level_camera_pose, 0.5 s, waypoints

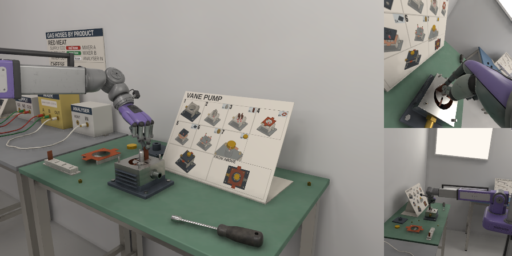R -153 289 916, 3 100 -3, 80 -4 -60, 0, tips 16 46 122, 16 62 122, 6 35 73, -8 29 64, -17 31 56. Base. Camera 1235, 0 25 97, 100 1 0
R462572479503600497580496440000t500500500i500500500m500500500r500500500l500500500 B500500500

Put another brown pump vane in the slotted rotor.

R462577479501600498580498440000t500510496i501493499m500499498l500500501
